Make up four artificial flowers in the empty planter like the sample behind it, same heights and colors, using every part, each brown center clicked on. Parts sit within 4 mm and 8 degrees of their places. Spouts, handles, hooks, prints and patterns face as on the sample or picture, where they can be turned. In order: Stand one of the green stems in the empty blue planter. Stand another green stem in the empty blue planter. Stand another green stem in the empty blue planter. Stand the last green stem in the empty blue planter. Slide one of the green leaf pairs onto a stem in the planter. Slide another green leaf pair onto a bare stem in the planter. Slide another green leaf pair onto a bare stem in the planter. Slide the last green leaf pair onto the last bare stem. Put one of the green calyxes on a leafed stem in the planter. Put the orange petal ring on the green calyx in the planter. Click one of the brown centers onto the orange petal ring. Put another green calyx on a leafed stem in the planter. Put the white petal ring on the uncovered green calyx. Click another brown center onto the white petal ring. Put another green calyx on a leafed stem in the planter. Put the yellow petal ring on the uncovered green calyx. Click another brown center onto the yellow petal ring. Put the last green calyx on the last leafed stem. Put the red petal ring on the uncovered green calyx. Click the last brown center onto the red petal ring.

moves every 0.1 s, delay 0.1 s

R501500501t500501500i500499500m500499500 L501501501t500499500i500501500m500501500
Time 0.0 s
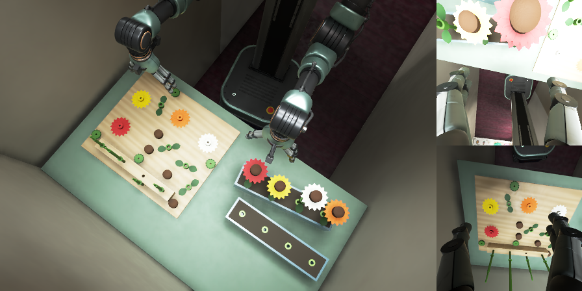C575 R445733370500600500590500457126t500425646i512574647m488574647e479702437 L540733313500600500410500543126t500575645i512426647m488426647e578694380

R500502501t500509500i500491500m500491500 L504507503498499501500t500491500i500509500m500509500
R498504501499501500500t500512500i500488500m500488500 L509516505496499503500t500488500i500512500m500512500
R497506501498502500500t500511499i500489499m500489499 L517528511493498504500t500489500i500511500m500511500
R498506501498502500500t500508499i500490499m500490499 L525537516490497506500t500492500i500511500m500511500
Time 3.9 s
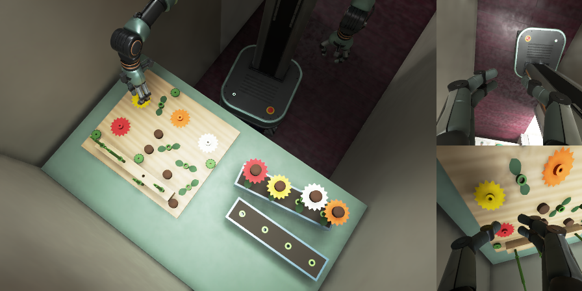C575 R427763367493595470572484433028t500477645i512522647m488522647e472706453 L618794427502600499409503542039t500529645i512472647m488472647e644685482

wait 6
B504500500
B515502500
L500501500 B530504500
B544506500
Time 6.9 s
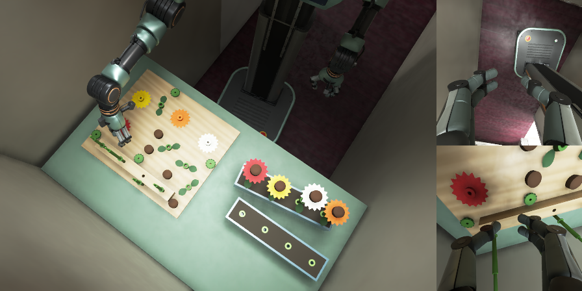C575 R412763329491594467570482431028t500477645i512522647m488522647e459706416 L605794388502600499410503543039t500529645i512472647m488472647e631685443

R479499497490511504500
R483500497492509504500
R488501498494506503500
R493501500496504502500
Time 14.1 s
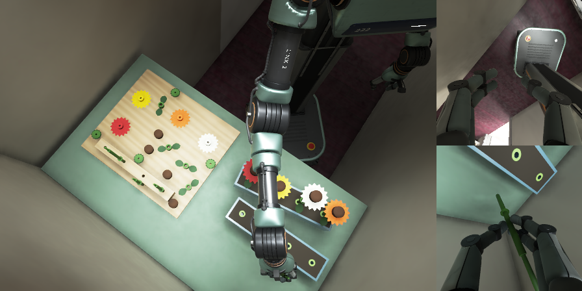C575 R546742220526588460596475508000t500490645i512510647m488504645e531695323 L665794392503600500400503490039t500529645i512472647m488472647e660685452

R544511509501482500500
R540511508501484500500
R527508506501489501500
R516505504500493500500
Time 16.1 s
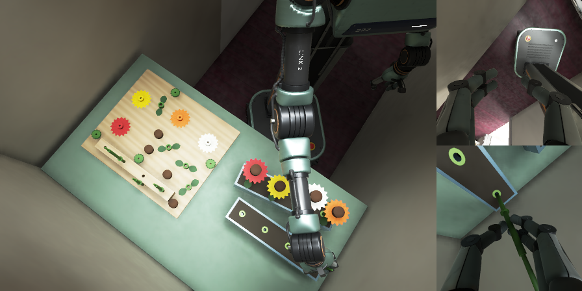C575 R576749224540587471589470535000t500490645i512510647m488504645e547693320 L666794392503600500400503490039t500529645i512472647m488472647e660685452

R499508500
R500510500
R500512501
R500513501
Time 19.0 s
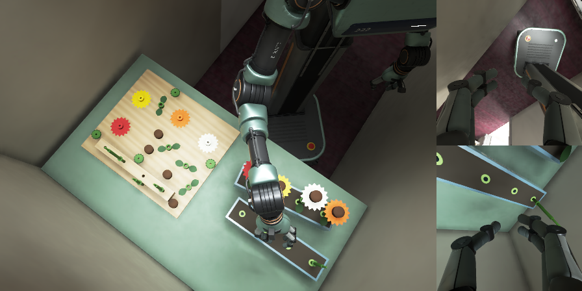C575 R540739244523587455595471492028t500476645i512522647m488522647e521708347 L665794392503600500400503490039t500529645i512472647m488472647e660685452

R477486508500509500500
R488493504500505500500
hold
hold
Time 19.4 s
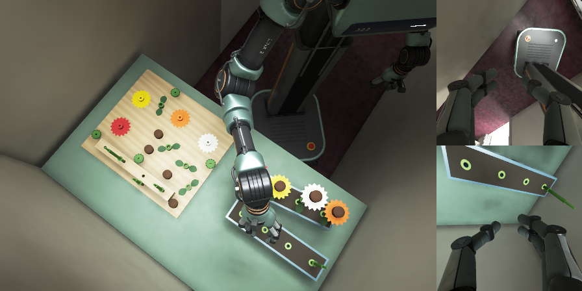C575 R529732248516586452593471478028t500476645i512522647m488522647e510705351 L665794392503600500400503490039t500529645i512472647m488472647e660685452

hold
B496502497
B486507488
B475513479
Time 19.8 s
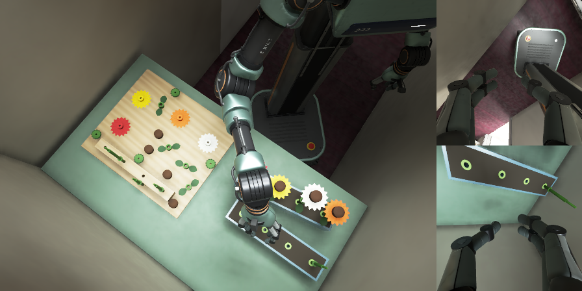C575 R528732248515586452593471478028t500476645i512522647m488522647e511705352 L666794392503600500400503491039t500529645i512472647m488472647e660685452

B471516476
B477513481
hold
hold
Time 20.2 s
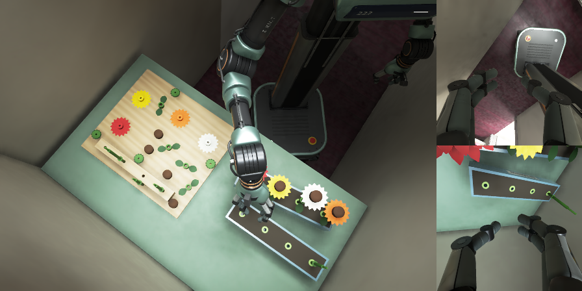C575 R525731265512586451592471472028t500476645i512522647m488522647e512705368 L670794400503600499400503497039t500529645i512472647m488472647e668685459

hold
hold
hold
hold
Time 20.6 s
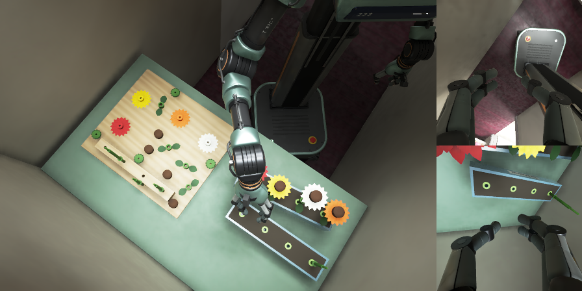C575 R524733262513587452591471472028t500476645i512522647m488522647e513705368 L669794397503600500400503497039t500529645i512472647m488472647e668685459

hold
hold
hold
hold
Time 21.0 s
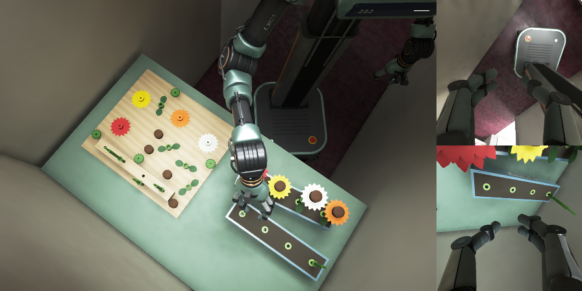C575 R524732264512586451592471472028t500476645i512522647m488522647e513705368 L670794399503600500400503497039t500529645i512472647m488472647e668685459

R492502506500503500500
R482504513500507500500
R469507520500511500500
R460509524500514500500
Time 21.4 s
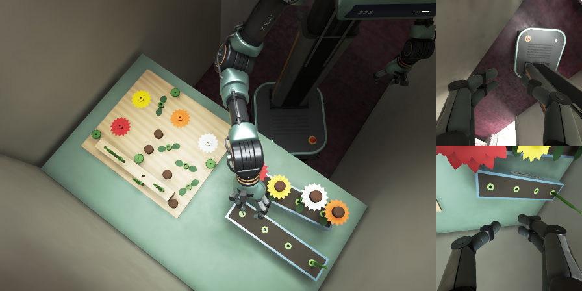C575 R521733266510587451590471468028t500476645i512522647m488522647e509705371 L670794399503600500400503497039t500529645i512472647m488472647e668685459

R455511527500516501500
R456511527499517501500
R456510527500517500500
R456510527500517500500
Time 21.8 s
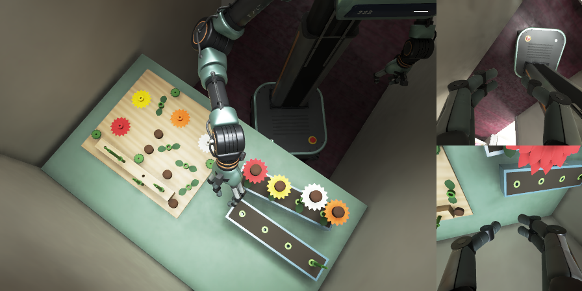C575 R502737277498586450581472448028t500476645i512522647m488522647e493696384 L670794399503600500400503497039t500529645i512472647m488472647e668685459

R455511527500518501500
R456511526500518500500
R454511526500519500500
R455511525501519500500
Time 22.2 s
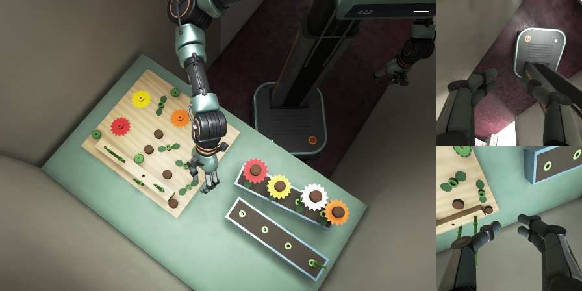C575 R483741288485586452565472430028t500476645i512522647m488522647e479679393 L670794399503600500400503497039t500529645i512472647m488472647e668685459

R456511524501519501500
R455511523500519501500
R455512522500519501500
R457512519501519500500
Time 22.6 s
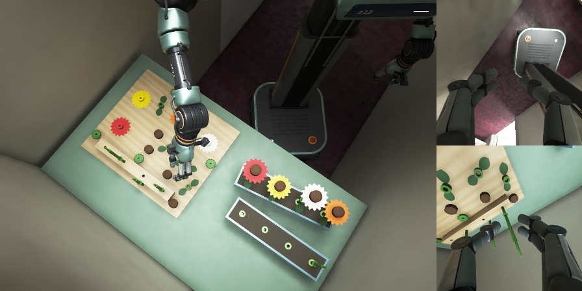C575 R463745298472586458544473414028t500476645i512522647m488522647e471664395 L670794399503600500400503497039t500529645i512472647m488472647e668685459

R455513518501519500500
R456512516500518500500
R456513513500519501500
R456513510501519501500
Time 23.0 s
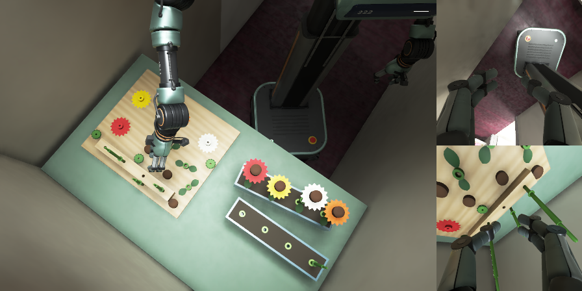C575 R444750306462587468519473406028t500476645i512522647m488522647e471663395 L670794399503600500400503497039t500529645i512472647m488472647e668685459

R459514506501518500500
R461514503501517501500
R472511501500512501500
R483507500500508501500
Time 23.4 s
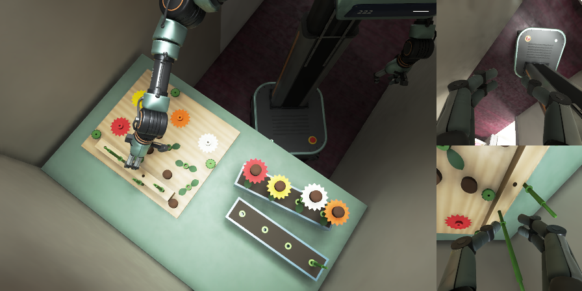C575 R426755309455587480494474404028t500476645i512522647m488522647e477677391 L670794399503600500400503497039t500529645i512472647m488472647e668685459

R491504499
R496502499500502500500
R499501500500501500500
R500501500
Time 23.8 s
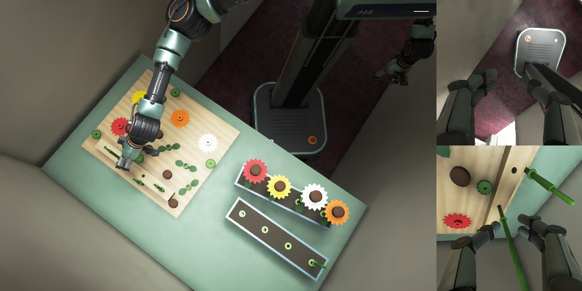C575 R421757309453587483486474404028t500476645i512522647m488522647e480681387 L670794399503600500400503497039t500529645i512472647m488472647e668685459

hold
hold
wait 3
R501500499
hold
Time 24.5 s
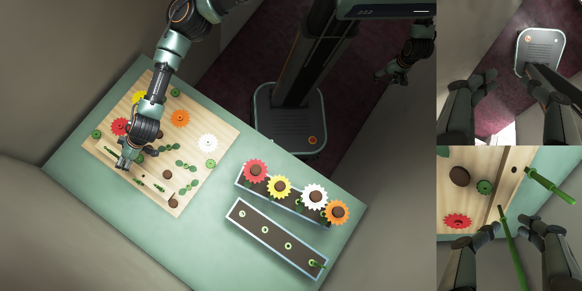C575 R420758309453587483486474404028t500476645i512522647m488522647e480681386 L670794399503600500400503497039t500529645i512472647m488472647e668685459

hold
hold
R489503504t500505500i500494500m500495500
R480506507
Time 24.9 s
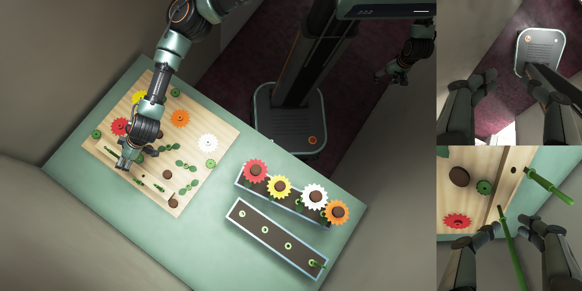C575 R420758309453587483486474404028t500477645i512522647m488522647e480681386 L670794399503600500400503497039t500529645i512472647m488472647e668685459

R482506507t500505500i500494500m500494500
R490504503t500505500i500494500m500494500
R495502502500500501500t500505500i500494500m500494500
Rt500505500i500494500m500494500
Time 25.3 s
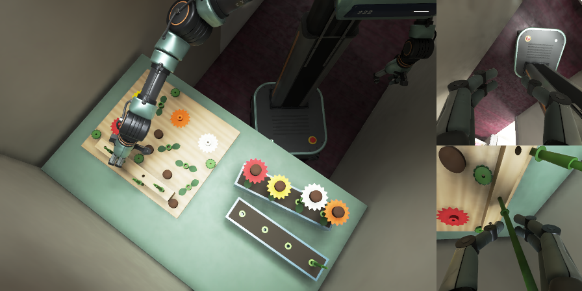C575 R413760311453587483486474404014t500483645i512515647m488515647e480681384 L670794399503600500400503497039t500529645i512472647m488472647e668685459

Rt500505500i500494500m500494500
R501500500t500505500i500494500m500494500
Rt500505500i500494500m500494500
Rt500502499i500497498m500498499
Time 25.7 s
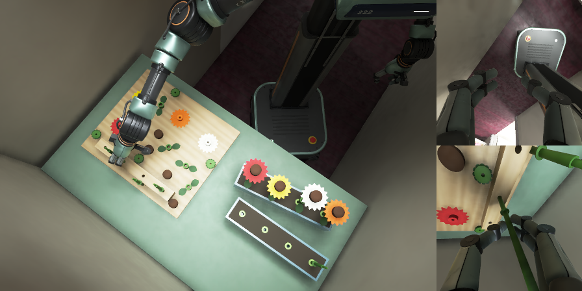C575 R413759311453586483486474404003t500488646i512510648m488508647e480681384 L670794399503600500400503497039t500529645i512472647m488472647e668685459

Rt500505497i500494497m500498498
Rm500498498
Rt500506498i500493498m500497499
Ri500493497
R500499500
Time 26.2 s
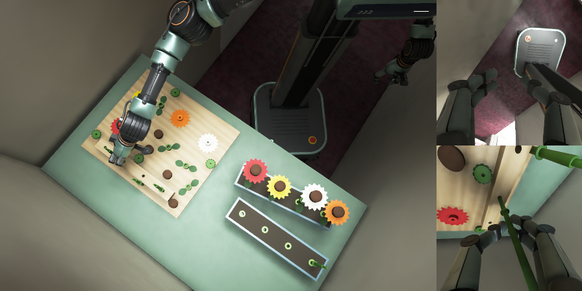C575 R413759311453586483486474404000t500489645i512509647m488504645e480681384 L670794399503600500400503497039t500529645i512472647m488472647e668685459

R500490500
R500478500
R502469500
R507466499500499500500
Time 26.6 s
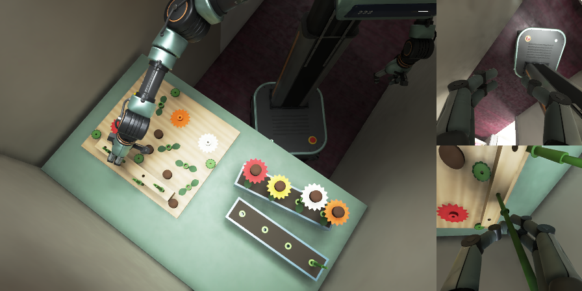C575 R413755311452586483486474404000t500490646i512509647m488503645e478678386 L670794399503600500400503497039t500529645i512472647m488472647e668685459

R522472495500496500500
R537481491500493500500
R548489488500491499500
R552491485500490499500
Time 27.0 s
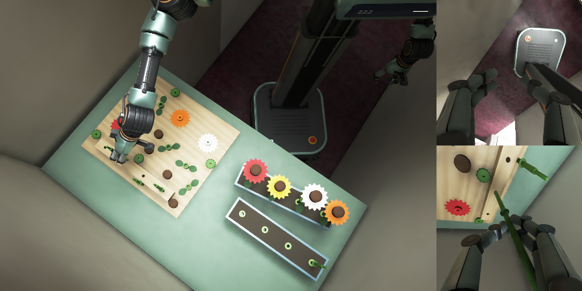C575 R421743309453586481491474404000t500490645i512509647m488503645e471664391 L670794399503600500400503497039t500529645i512472647m488472647e668685459

R553493483500489500500
R551494482500488500500
R550495482500487499500
R550496480500486499500
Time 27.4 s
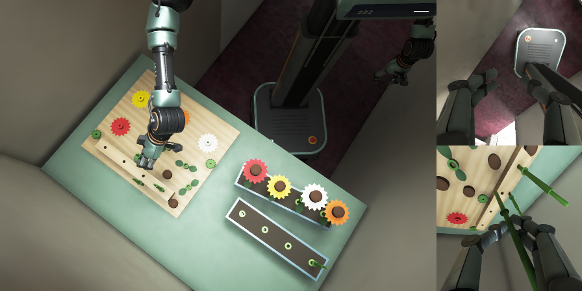C575 R443740302457586473507474404000t500490645i512509647m488503645e470661392 L670794399503600500400503497039t500529645i512472647m488472647e668685459

R550497479500486500500
R550497477500485500500
R550497476500484500500
R549498475500483500500
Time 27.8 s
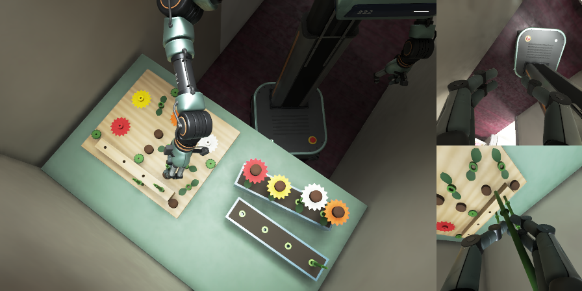C575 R464738294464586465526474407000t500490645i512509647m488503645e476675392 L670794399503600500400503497039t500529645i512472647m488472647e668685459

R548499475500482500500
R547499474499481500500
R546499474499481500500
R544500475500481500500
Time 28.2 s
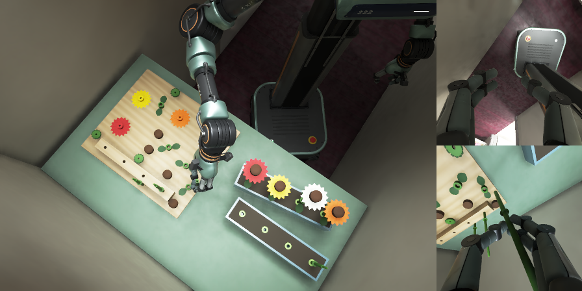C575 R485737283474586457549474417000t500490645i512509647m488503645e489692386 L670794399503600500400503497039t500529645i512472647m488472647e668685459

R542501475500481500500
R539501475500481500500
R538501475500481500500
R536502476500481500500
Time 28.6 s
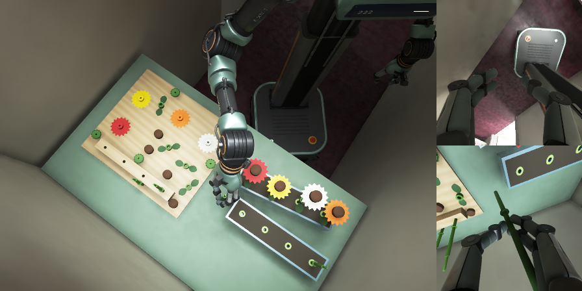C575 R503737272487586451570474434000t500490645i512509647m488503645e503703378 L670794399503600500400503497039t500529645i512472647m488472647e668685459

R535503476500481500500
R535503476500481500500
R533504477499481500500
R532505478499481500500
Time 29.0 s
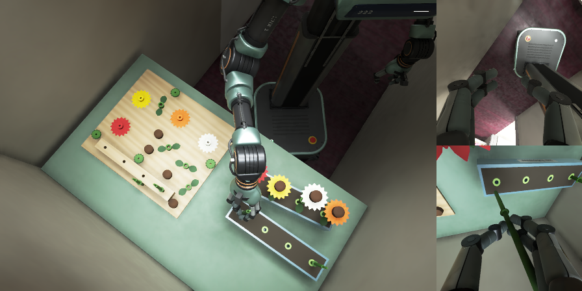C575 R518737262500587450586474455000t500490645i512509647m488503645e516707368 L670794399503600500400503497039t500529645i512472647m488472647e668685459

R531505479500481500500
R531505479500481500500
R529506479500481499500
R529507480500481500500
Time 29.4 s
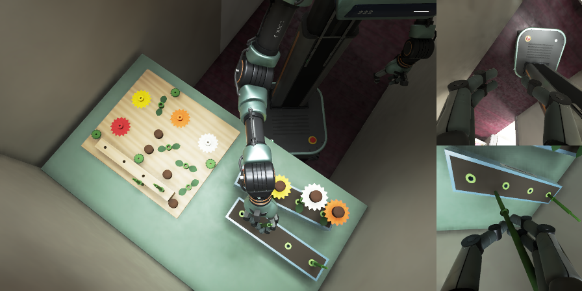C575 R532739252514586452595474481000t500490645i512509647m488503645e525706358 L670794399503600500400503497039t500529645i512472647m488472647e668685459

R526507482500483500500
R523506485500485500500
R516505489500489500500
R509503494500494500500
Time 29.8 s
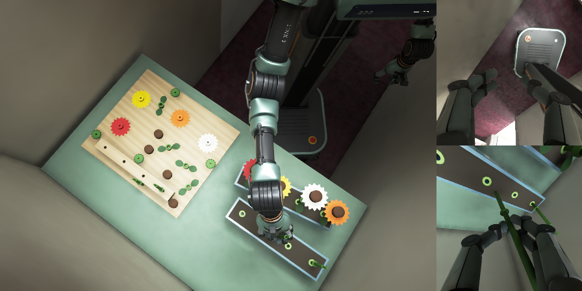C575 R544742245526587457596473505000t500490645i512509647m488503645e532702348 L670794399503600500400503497039t500529645i512472647m488472647e668685459

R504502498500497500500
hold
hold
hold
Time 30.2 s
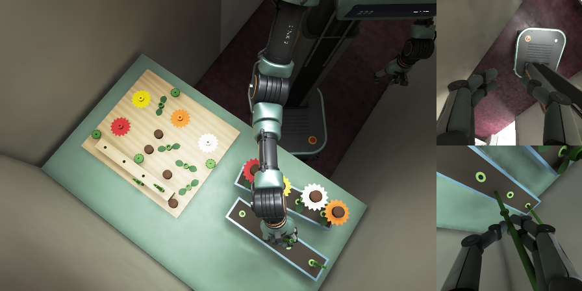C575 R546743243529587459596473511000t500490645i512509647m488503645e534701345 L670794399503600500400503497039t500529645i512472647m488472647e668685459

hold
hold
R499501501
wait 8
R516502492501500497500
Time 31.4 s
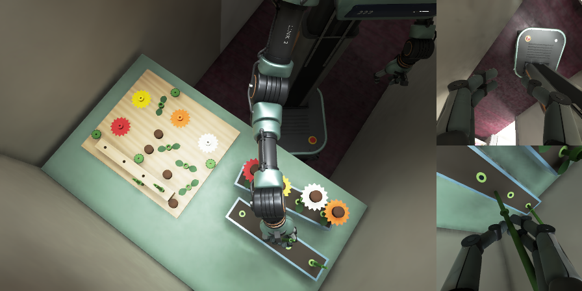C575 R546743243529587459596473511000t500490645i512509647m488503645e534701346 L670794399503600500400503497039t500529645i512472647m488472647e668685459

R530503484501500495500
R529503485
R517503491
R506505497
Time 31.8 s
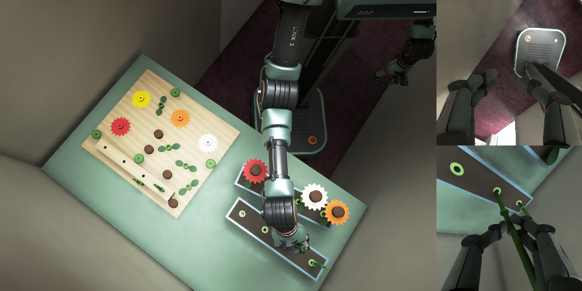C575 R556744238533586460594469511000t500490645i512509647m488503645e539698341 L670794398503600500400503497039t500529645i512472647m488472647e668685459

R500506500
R499508501
R500508501
R501510501
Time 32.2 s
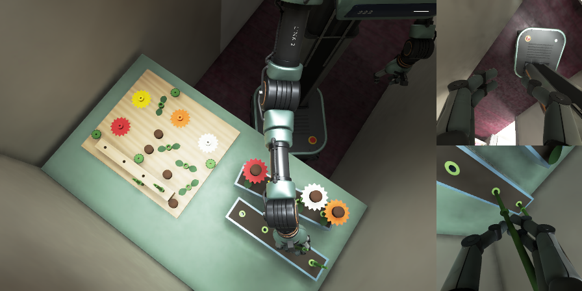C575 R556746237533586460595469511000t500490645i512509647m488503645e540698340 L670794399503600500400503497039t500529645i512472647m488472647e668685459

R501512501
R500513501
R500512501
R500511500
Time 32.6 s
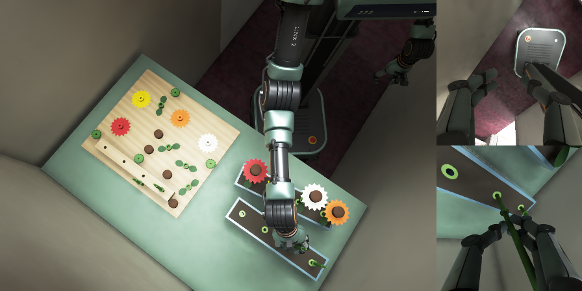C575 R557751237533586460595469511000t500490645i512509647m488503645e541698340 L670794399503600500400503497039t500529645i512472647m488472647e668685459

R500509500
R500506500
hold
hold
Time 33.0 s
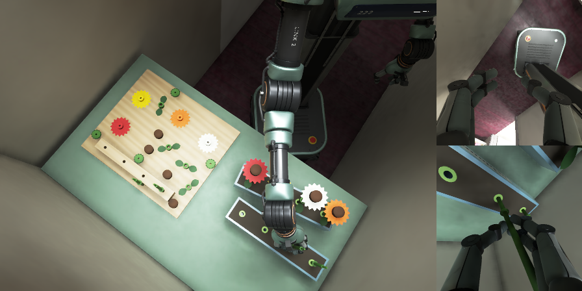C575 R557754237533586460594469511000t500490645i512509647m488503645e541697340 L670794399503600500400503497039t500529645i512472647m488472647e668685459

hold
hold
hold
hold
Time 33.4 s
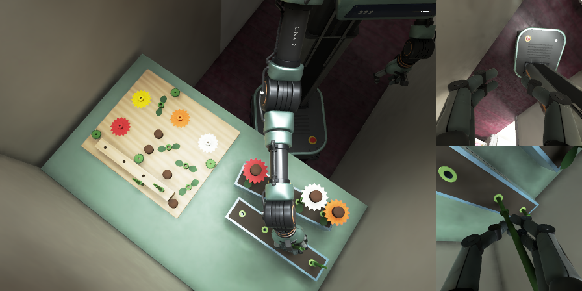C575 R557754237533586460595469511000t500490645i512509647m488503645e541697340 L670794399503600500400503497039t500529645i512472647m488472647e668685459

hold
hold
hold
Rt500502499i500496499
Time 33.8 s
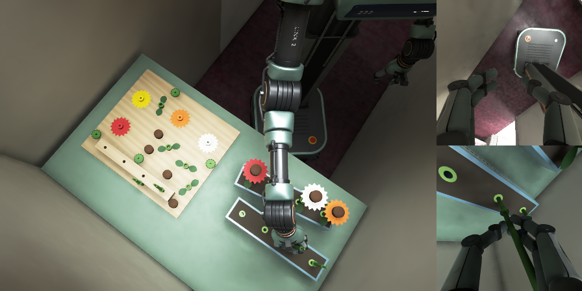C575 R557754237533586460595469511000t500490645i512509647m488503645e541697340 L670794399503600500400503497039t500529645i512472647m488472647e668685459

R500502501t500499500i500499500
Rt500498500i500501500m500502500
Rt500497500i500503500m500503500
R500501500t500497500i500504499m500505500
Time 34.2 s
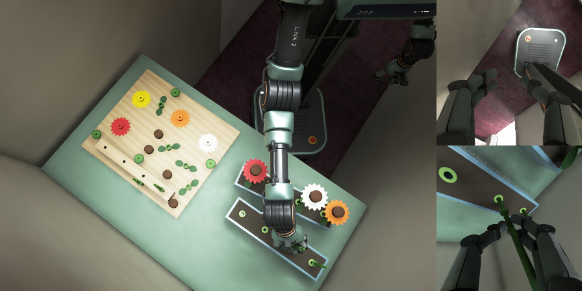C575 R557754237533586460595469511002t500488646i512510648m488504645e541698340 L670794399503600500400503497039t500529645i512472647m488472647e668685459

R500500502t500493500i500508499m500511501
R501497511t500490500i500511499m500516501
R500494522
R494490527501501500500m500509501
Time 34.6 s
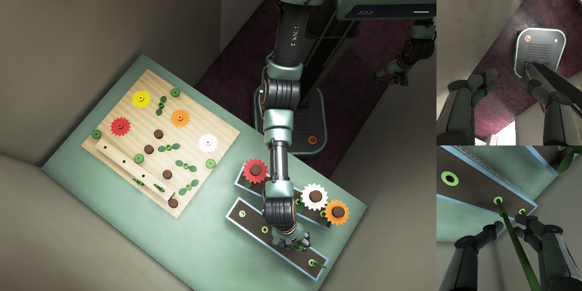C575 R557754240532586460595469511021t500479646i512519647m488516646e541699342 L670794399503600500400503497039t500529645i512472647m488472647e668685459

R485486528i500502500
R469483523501502499500
R456483519501503499500
R449484518501503499500
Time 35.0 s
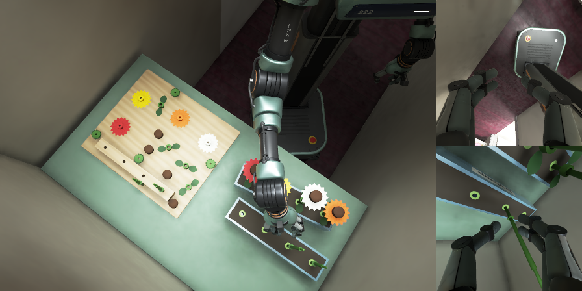C575 R548747251532586460595469508028t500477646i512523647m488522647e534705352 L670794399503600500400503497039t500529645i512472647m488472647e668685459

R448486519501503500500
R448489521501504500500
R449492523501505500500
R449495525501506500500
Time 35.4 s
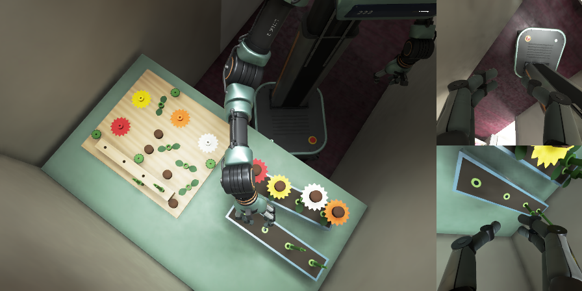C575 R526741259530586460595469503028t500477646i512523647m488522647e516704359 L670794399503600500400503497039t500529645i512472647m488472647e668685459

R449498526501507500500
R451501527501507500500
R451503529500508501500
R453505530500508501500
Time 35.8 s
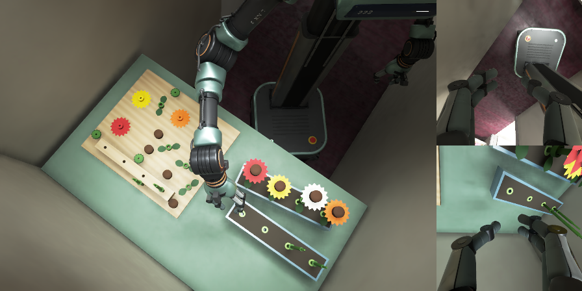C575 R505740270525587458595469493029t500477646i512523647m488522647e497697371 L670794399503600500400503497039t500529645i512472647m488472647e668685459

R453508531500509501500
R453510531500510501500
R454512531500510501500
R455514529500510501500
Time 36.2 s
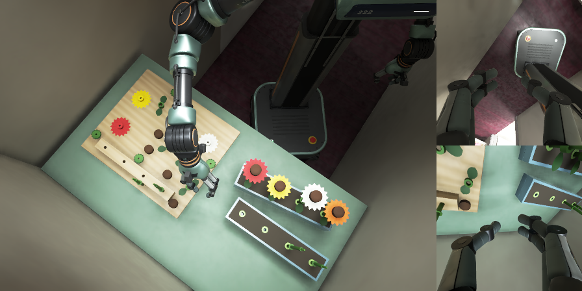C575 R484743282518587455593470480029t500477646i512523647m488522647e482683386 L670794399503600500400503497039t500529645i512472647m488472647e668685459

R455516528500511502500
R455518527500512502500
R454520525499512502500
R452523521499513502500
